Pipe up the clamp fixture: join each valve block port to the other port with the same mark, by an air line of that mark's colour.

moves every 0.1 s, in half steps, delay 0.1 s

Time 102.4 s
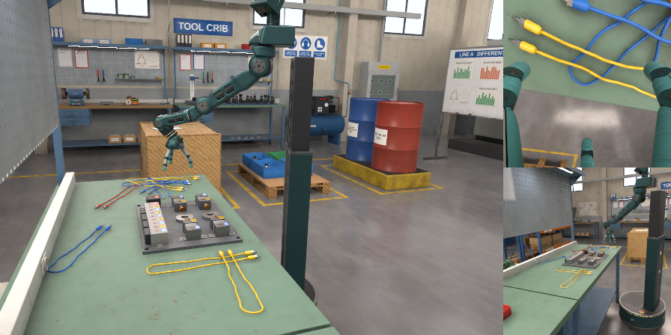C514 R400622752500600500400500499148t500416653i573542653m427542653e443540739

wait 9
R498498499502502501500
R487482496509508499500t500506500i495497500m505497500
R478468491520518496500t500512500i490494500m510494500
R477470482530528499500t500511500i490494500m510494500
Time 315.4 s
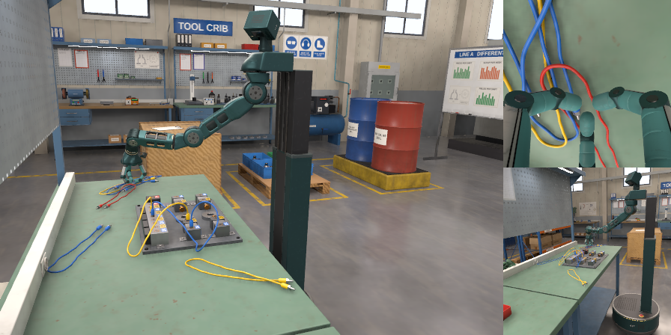C514 R360631692500600500555500416016t500484637i514508637m486508636e436572685

hold
hold
R501516503500504500500
R502530507500510500500
R501534509500512500500
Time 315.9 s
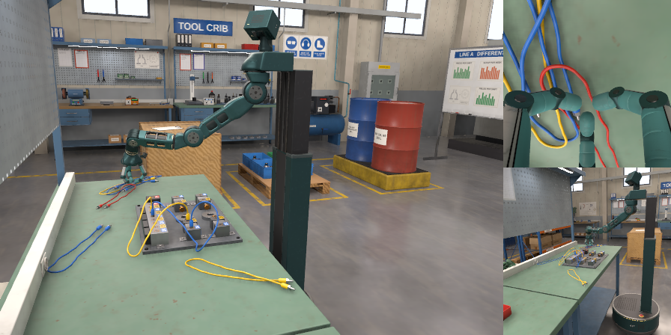C514 R360632692500600500554500416016t500484637i514508637m486508636e435571685

R499530508500512500500
R501526504
R499522502
R500516500
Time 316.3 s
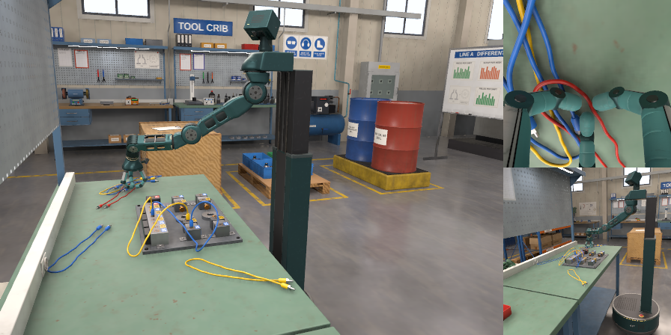C514 R360639694500600500547500412016t500484637i514508637m486508636e433568685

R500510500
hold
hold
Rt500503500i498499500m502499500
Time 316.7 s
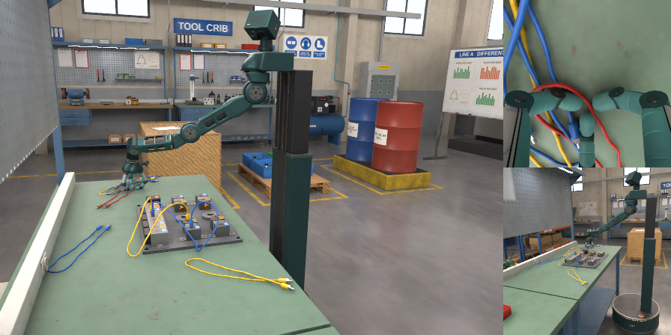C514 R360641694500600500547500412016t500484636i514508636m486508636e432567685

Rt500505500i496497500m504498500
Rt500505500
Rt500505500i496498500m504498500
Rt500504500i496497500m504498500
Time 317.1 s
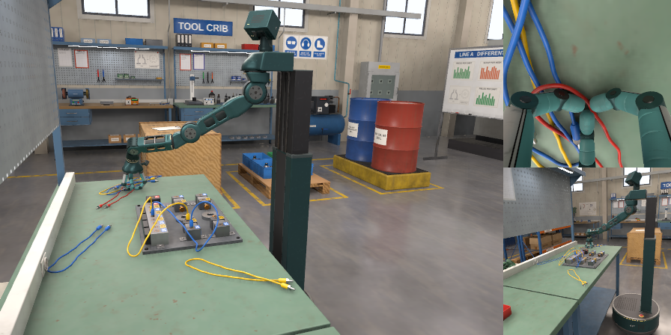C514 R360641694500600500547500412008t500488637i511506637m489506636e432567685

Rt500505500i495497500m505497500
Rt500505499
Rt500506499i499499499m501499499
Rt500506499
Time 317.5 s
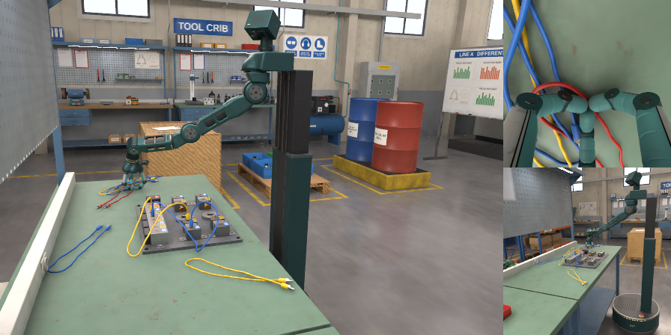C514 R360640694500600500547500412004t500492637i510506638m490506638e432567685

Rt500502498i496498497m504498497
Rt500503496i493496495m507496495
Rt500505495i490494493m509495494
Rm509495494
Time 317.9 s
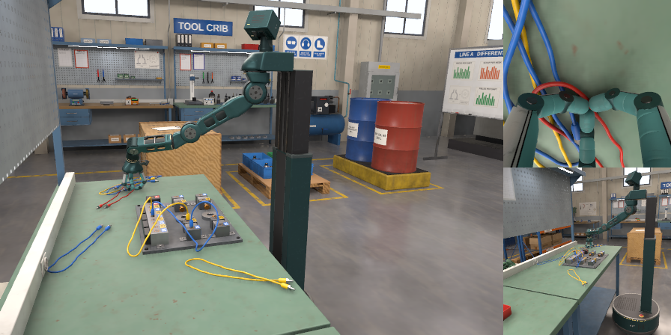C514 R360641694500600500547500412003t500493637i510506637m491505637e432566685

Rm509495494
hold
R501500498
R501492498
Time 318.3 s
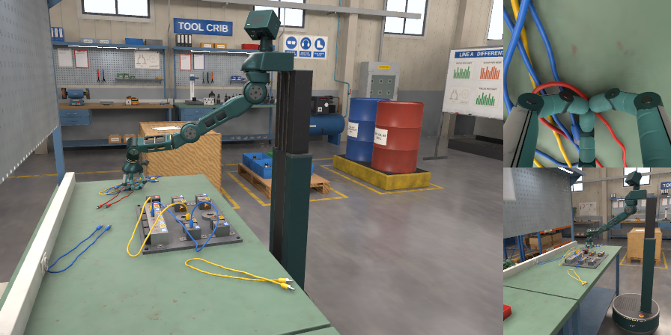C514 R360641694500600500547500412002t500493637i510506637m493504636e432566685

R500476500
R500464500
R502474501
hold
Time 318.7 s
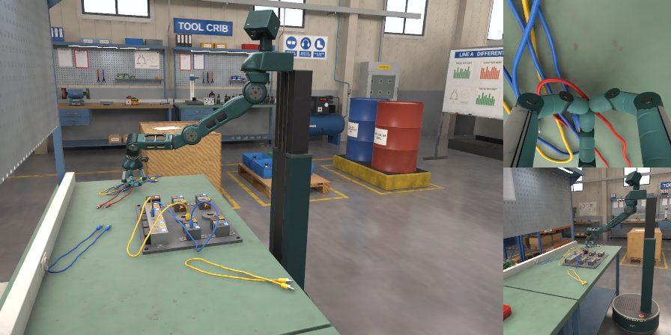C514 R360635694500600500547500412002t500493637i510506637m493504636e434569685

hold
hold
hold
hold
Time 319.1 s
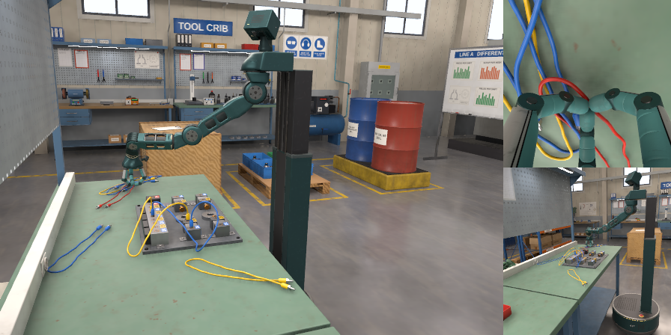C514 R360635694500600500547500412002t500493637i510506637m493504636e434569685

R503478503502502501500
R506454506506502502500
R512430508509502505500
R520412511513502506500
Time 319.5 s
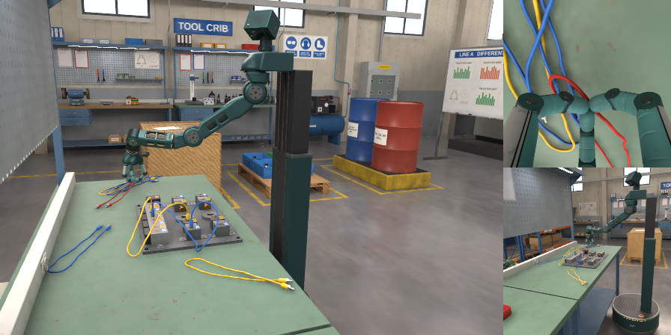C514 R361628695499600503546503411001t500493637i510506637m493504636e435571685

R527406513513502506500
R534406513513502506500
R541410511513502506500
R549414510513502506500
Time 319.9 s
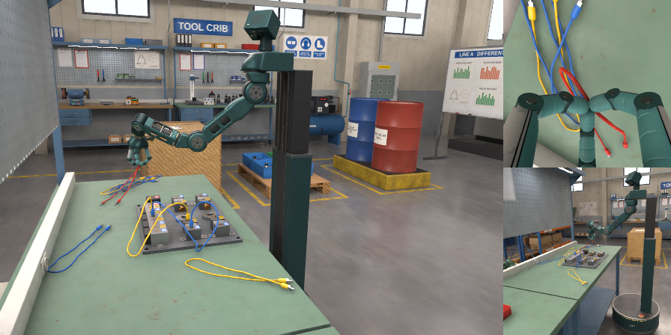C514 R367608698493599512544514411001t500493637i510506637m493504636e440577684

R556420508513504504500
R563424506513504504500
R571430502513502506500
R580438501511502506500
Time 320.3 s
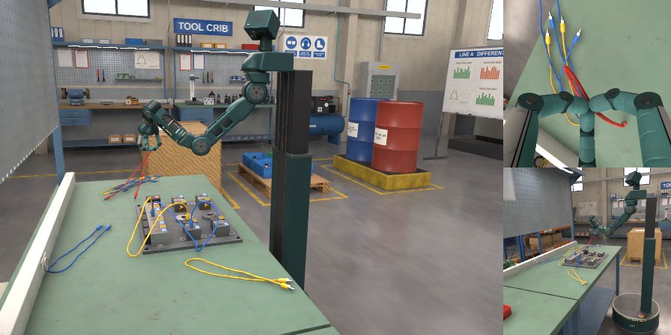C514 R380590700487597522541525412001t500493637i510506637m493504636e444580682

R585450505509504503500
R589464510509504503500
R592480520509504503500
R593494531508504503500
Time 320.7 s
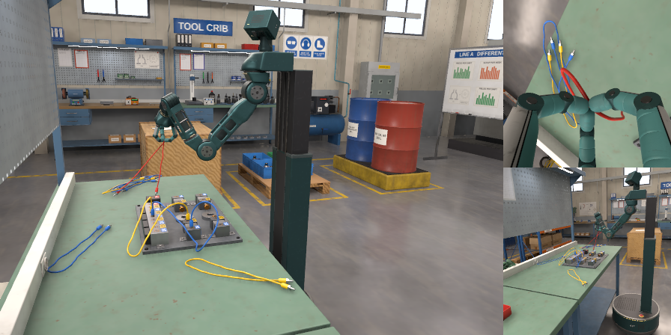C514 R399580702483594528538533413001t500493637i510506637m493504636e450586679

R588510540504506501500
R580524550503508499500
R567542558499508496500
R553550557495508496500
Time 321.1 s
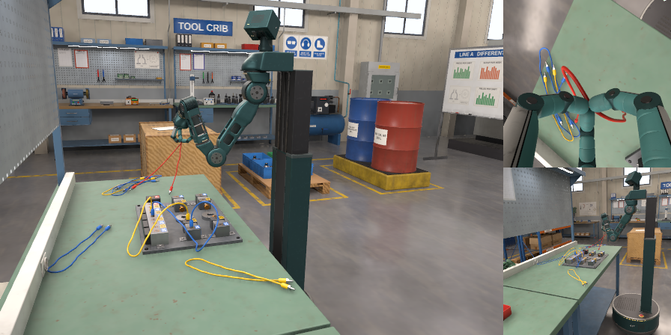C514 R418584712484594531534535413001t500493637i510506637m493504636e461594683

R530532535495506496500
R511510512
hold
hold
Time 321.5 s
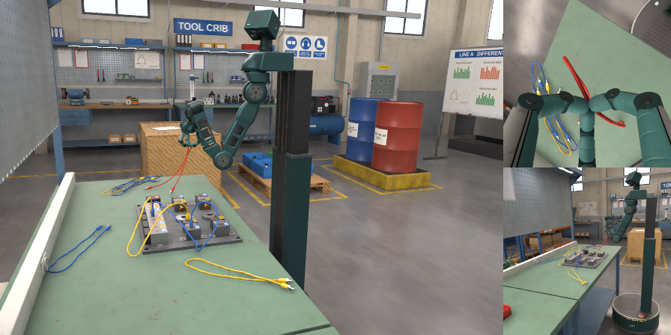C514 R423589718486595529532532411001t500493637i510506637m493504636e469598689

hold
hold
R501506504
R508532526494504498500
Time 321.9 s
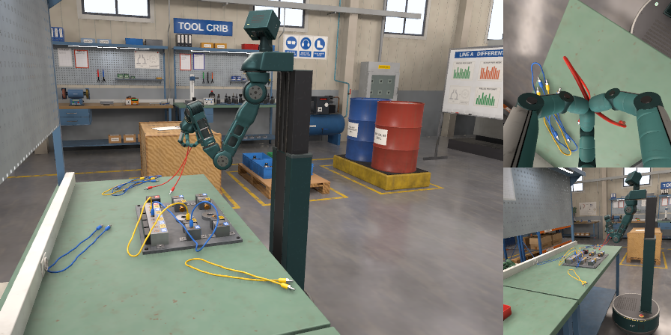C514 R423590718487595529532532411001t500493637i510506637m493504636e468598689

R517562550489506496500
R515576562487508496500
R507578561487510496500
R501582559485508495500
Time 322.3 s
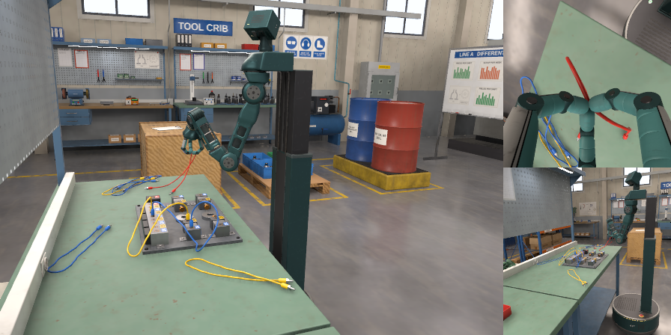C514 R426603729491597522528524407001t500493637i510506637m493504636e477601694

R499582554487508496500
R500584551487508496500
R503586547485508495500
R504592539484508497500
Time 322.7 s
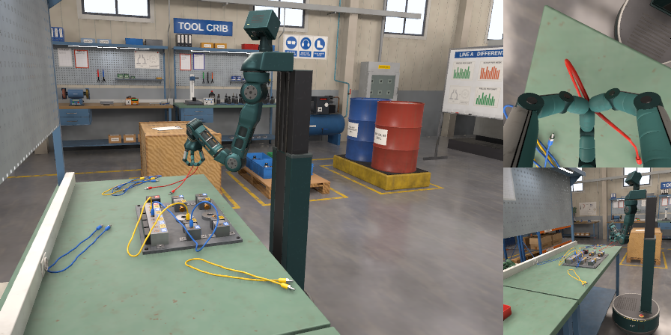C514 R426622740497599511523511403001t500493637i510506637m493504636e483603699

R499590529486508498500
R495568515490506499500
R494542504494504500500
R496520501
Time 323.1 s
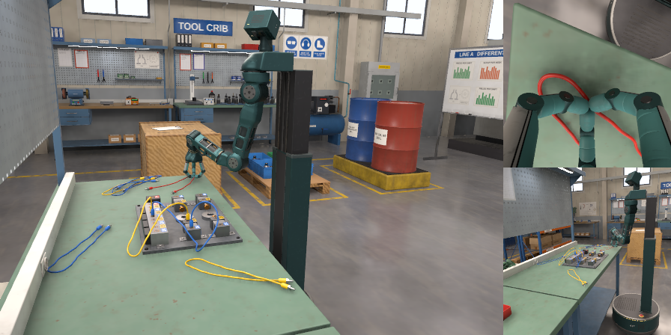C514 R426639745499600501518501402001t500493637i510506637m493504636e485603701

R498504499
hold
hold
hold
Rt500502497i493496495m503498496
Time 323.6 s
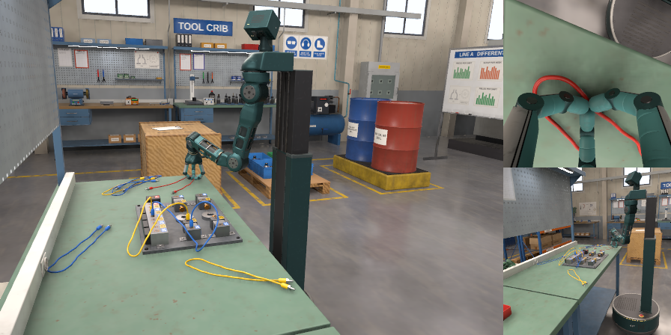C514 R425640745499600500517500401001t500493637i510506637m493504636e485603701

Rt500495499i499500498m497502499
Rt500491500i503502499m493504500
Rt500491501i504502500m493504501
Ri504502500m494503501
Rt500498500
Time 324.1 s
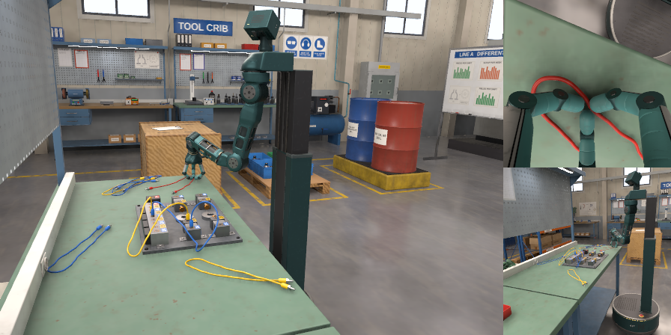C514 R425640745499600500517500401012t500485637i512507636m488507636e486603701

Rm499500500
R500494500
R497468497500498500500
R487442487500494500500
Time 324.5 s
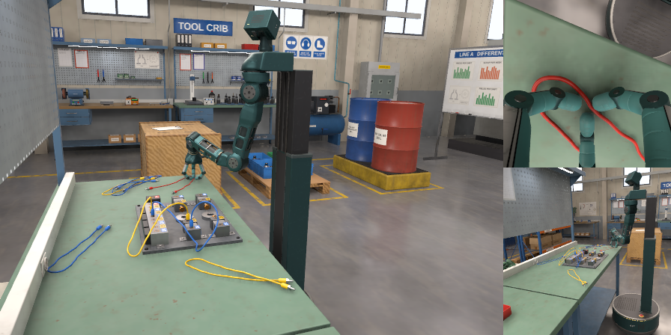C514 R426640745499600500517500401017t500483637i514508636m486508636e485603701

R464434463501488498500
R439442436501480498500
R422464417498474499500
R414488410498470499500
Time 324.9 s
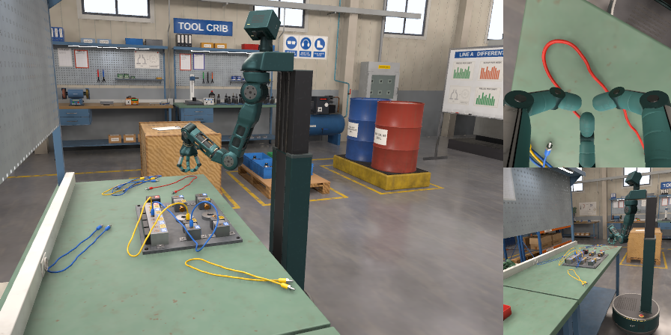C514 R418627737500600501526501404017t500483637i514508636m486508636e478601701

R412500410500466500500
R414504410500464500500
R414504410497464501500
R412506410497464501500
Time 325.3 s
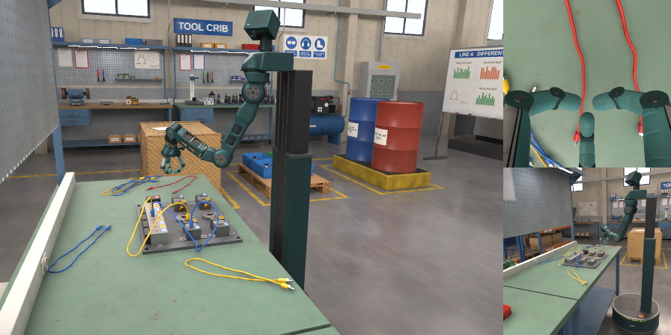C514 R399626717500600501550501413017t500483637i514508636m486508636e467597696

R412506410499464502500
R412506410499464502500
R412506410499466502500
R411506412499466504500
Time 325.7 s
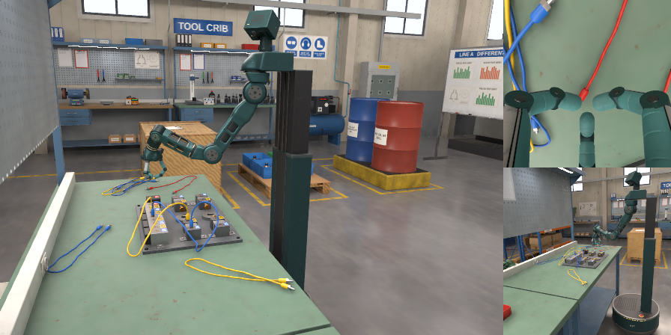C514 R380627697500600501571500430017t500483637i514508636m486508636e455591689

R413508412499470504500
R416508416499476504500
R432512431499484504500
R452516453499492504500
